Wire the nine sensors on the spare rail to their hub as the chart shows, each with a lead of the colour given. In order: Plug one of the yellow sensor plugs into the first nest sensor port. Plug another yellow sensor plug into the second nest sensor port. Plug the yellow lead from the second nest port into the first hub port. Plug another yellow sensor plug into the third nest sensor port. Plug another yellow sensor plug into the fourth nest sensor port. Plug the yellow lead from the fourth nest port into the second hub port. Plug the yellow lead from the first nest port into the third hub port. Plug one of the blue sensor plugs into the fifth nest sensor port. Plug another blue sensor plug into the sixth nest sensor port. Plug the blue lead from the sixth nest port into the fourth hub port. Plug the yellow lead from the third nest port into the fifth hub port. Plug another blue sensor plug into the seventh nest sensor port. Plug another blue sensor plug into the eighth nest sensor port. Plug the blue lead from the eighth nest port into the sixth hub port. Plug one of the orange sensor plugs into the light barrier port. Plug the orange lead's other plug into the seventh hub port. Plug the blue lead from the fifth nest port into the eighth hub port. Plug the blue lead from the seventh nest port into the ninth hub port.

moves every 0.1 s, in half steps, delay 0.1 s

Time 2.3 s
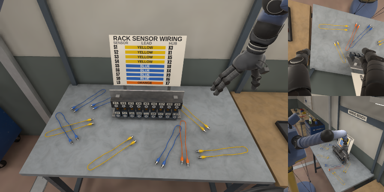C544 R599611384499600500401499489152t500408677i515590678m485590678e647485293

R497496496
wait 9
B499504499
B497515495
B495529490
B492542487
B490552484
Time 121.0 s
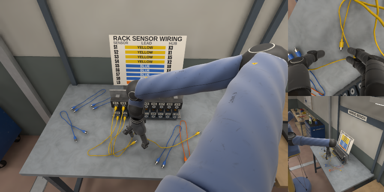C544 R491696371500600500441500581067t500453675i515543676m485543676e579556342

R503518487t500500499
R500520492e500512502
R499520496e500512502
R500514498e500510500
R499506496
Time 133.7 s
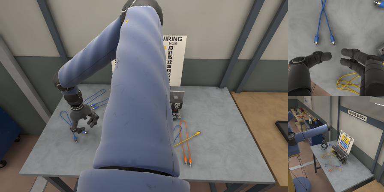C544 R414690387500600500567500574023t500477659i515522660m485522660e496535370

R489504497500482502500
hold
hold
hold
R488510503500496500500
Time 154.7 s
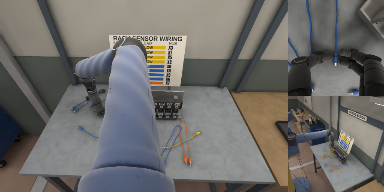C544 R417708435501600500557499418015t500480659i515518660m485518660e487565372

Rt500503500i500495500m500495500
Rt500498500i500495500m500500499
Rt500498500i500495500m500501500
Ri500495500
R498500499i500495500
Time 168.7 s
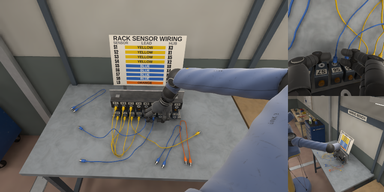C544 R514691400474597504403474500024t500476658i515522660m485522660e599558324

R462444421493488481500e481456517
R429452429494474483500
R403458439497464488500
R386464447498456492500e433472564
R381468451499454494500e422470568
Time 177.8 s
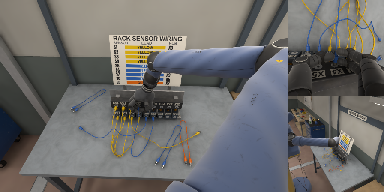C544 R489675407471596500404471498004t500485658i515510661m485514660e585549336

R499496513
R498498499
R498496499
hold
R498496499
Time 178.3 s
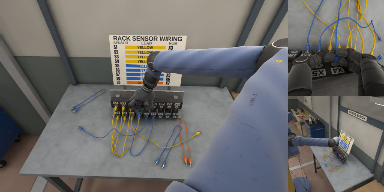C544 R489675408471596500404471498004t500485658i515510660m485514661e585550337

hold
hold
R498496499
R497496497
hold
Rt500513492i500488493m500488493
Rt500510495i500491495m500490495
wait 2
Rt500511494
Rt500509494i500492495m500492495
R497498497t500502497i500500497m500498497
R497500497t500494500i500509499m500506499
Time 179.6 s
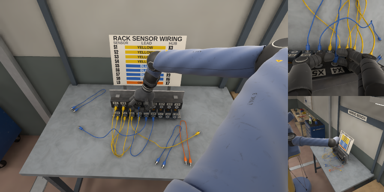C544 R489675408471596500404471498005t500485658i515510661m485514661e586549336

Rt500492502i500512500m500508500
Rt500492502i500511501m500508500
R498496499t500496500
Ri500502500m500501500
hold
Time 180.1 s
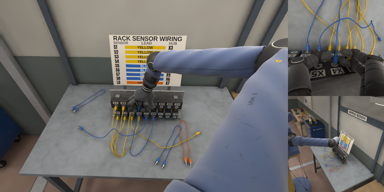C544 R489675408471596500404471498024t500476659i515522660m485523660e585550336

R501486494
R504470485
R506456468501500496500
R503446446500500490500
R510446432500502484500e510458483
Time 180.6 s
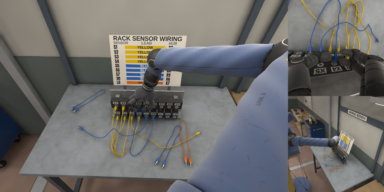C544 R491669403473596501404473498024t500476658i515522660m485522660e588547334

R525454426499508480500e515458478
R555472439497518480500e525472469
R590496466496528484500e541498457
R614516487496534491500e553514446
R622526495496538493500e552522444
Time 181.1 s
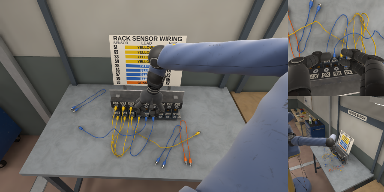C544 R506662389487599503402487514024t500476658i515522660m485522660e595539325

R619528498496538493500e547524447
R615532499498536492500e542524451
R615534501498536492500e538524454
R613536499499536494500e533526457
R615540499499536494500e529526460
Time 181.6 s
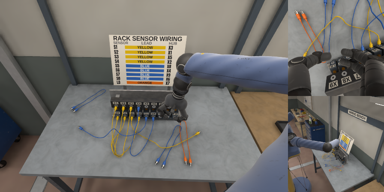C544 R539672390493600504412492547024t500476658i515522660m485522660e608545311

R615544501499534494500e523530468
R614546501497534495500e520528472
R611548500497534495500e514526480
R605544501499534494500e512524483
R597542499499532494500e509526487
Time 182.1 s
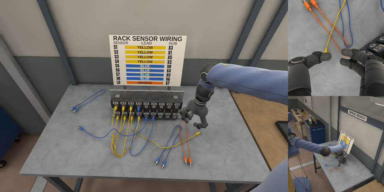C544 R570685391497600502431497573024t500476658i515522660m485522660e614551301

R580534499499526494500e506524492
R557526498499518496500e506532492
R533512498500510498500e503530495
hold
R500496500
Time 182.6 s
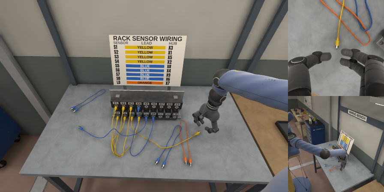C544 R586693391499600500445500584024t500476658i515522660m485522660e617558298

hold
hold
R488508493
R476522487
R465536482500502498500
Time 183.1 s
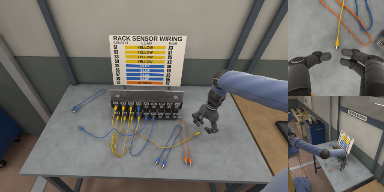C544 R585694391500600500445500584024t500476658i515522660m485522660e617559298

R460542481
R469542483
R483536490502502500500
R493530496
R498522499e493508512
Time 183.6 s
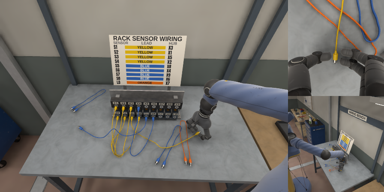C544 R578706387501600500447500585024t500476658i515522660m485522660e615563301

R500510498
hold
hold
Rm500501501
Rt500505501i500497501m500497501
Ri500496501m500496501
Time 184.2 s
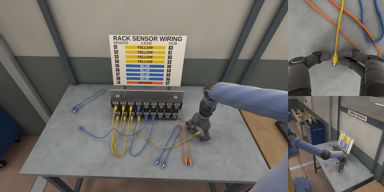C544 R578708388500600501447500585023t500476658i515522660m485521660e614564302

Rt500505500i500495500m500495500
Rt500504500i500495500m500495500
Ri500495500m500495500
Rt500503500i500495500m500495500
Rt500497500i500495500m500501500
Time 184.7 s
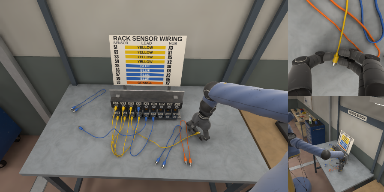C544 R578708388500600501447500585010t500483659i515515660m485515660e614564302

Ri500495500
Ri500495500
Ri500495500
Ri500495500
Ri500495500
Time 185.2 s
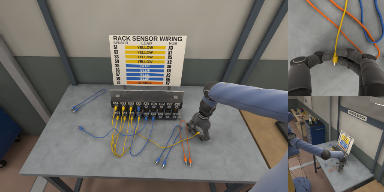C544 R578708388500600501447500585010t500480658i515509660m485516660e614564302

Rt500507497i500497498m500496498
Rt500513494i500494495m500491496
R498496499t500517491i500490493m500488494
R498478499t500515492
R497456497t500513493i500490494m500489495
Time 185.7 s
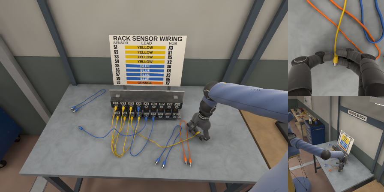C544 R578708388500600500447500585005t500483657i515508659m485515659e614564302

R495430497500498500500t500510495i500492496m500491496
R489410497500494500500
R473398490498484500500t500511495i500491496e507464486
R453390485498470500500t500512493i500490494m500489495e504458491
R433384479498460500500t500514492i500488493m500488494e499458496
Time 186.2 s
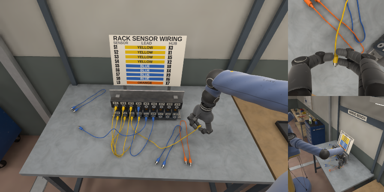C544 R575687386500600501440499580005t500483658i515508660m485515660e617558296

R420386474498452499500t500515492m500487494e498458499
R404398470500444498500e490464511
R390412471498440499500i500487493e483464525
R374446471496440501500e473470548
R363482471496442501500e462484565
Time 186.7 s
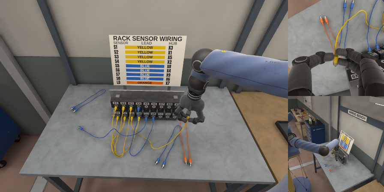C544 R551661379501600502409500542005t500484658i515508660m485515660e617546296

R359510479495446505500e454492575
R361530487495450512500e452506573
R368536507496460519500e458516564
R375538528498470527500e464530554
R397538558498482533500e470540544
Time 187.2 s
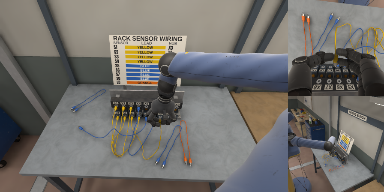C544 R515666377492600498400492500005t500484658i515508660m485515660e604545315

R425534580498492533500e477542534
R455528587500498527500e480536528
R476522580502500516500
R491512564
R497506548501500504500
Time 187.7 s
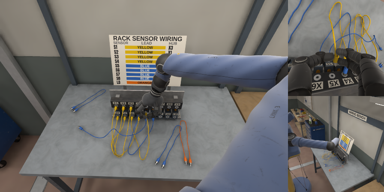C544 R500675397473596495404472494005t500484658i515508660m485515660e596552327

R498502525t500513492i500488493m500488494
Rt500510495i500490495m500490496
hold
Rm500490495
R498496499502502500500t500511494
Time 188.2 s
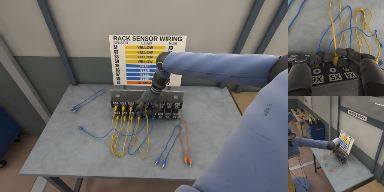C544 R500675402471596495404471494005t500484659i515508661m485514661e593554330

hold
R500498498502506500500
R500498502502516501500
R501496504502520501500
R501496506
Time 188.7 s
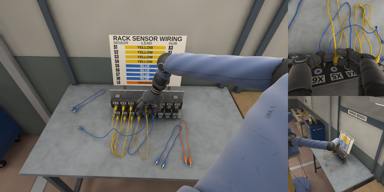C544 R501675403470596499404471501005t500484659i515508661m485514661e594555328

R500496508502504500500
R498496509
R498496509
R498496509
R500496508e492496508
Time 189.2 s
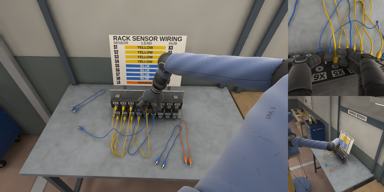C544 R501675406471596501405471504005t500484659i515508661m485514661e595555328

R500496510t500513493i500489493m500489494
R498496511t500514492i500487492m500487493
R497498511t500516491i500486492m500486493
R499496513t500515491m500486493
R499496515
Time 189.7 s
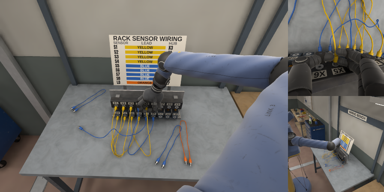C544 R501675407471596501405471504004t500484659i515508661m485514661e594554329

R499496513
R498496499
hold
hold
hold
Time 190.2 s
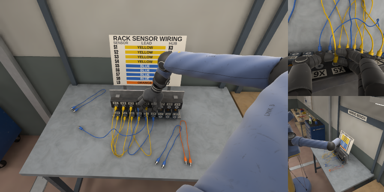C544 R501675407471596501405471504004t500484659i515508661m485514661e594555329

hold
hold
R498496499
R499496496
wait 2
R497498497t500513492i500489493m500488493
Rt500505496i500499496m500496496
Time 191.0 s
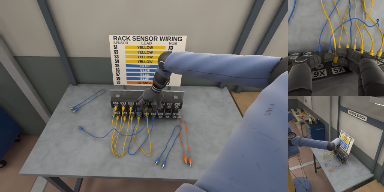C544 R501675407471596501405471504004t500484659i515508661m485514661e594555329

Rt500496500i500510499m500505499
Rt500492501i500512499m500508499
Rt500491502i500513500m500507500
Rt500495500i500508500
Ri500503500
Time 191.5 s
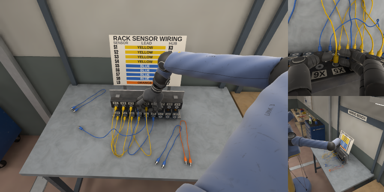C544 R501675407471596501405471504020t500477659i515519660m485521660e594555329

R499494496t500501499
R503480489
R505462480500500498500m500499500
R505450460498500492500
R502446440499498486500
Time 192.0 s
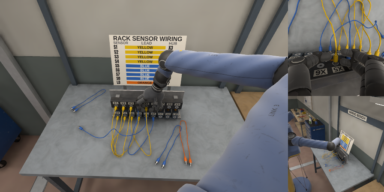C544 R502672405471596501404471504023t500477658i515522660m485523660e595553327

R500448422500490482500e507460488
R498456414499478480500e502456493
R500478422500456484500e494468501
R503500436500436490500
R507514445499428494500
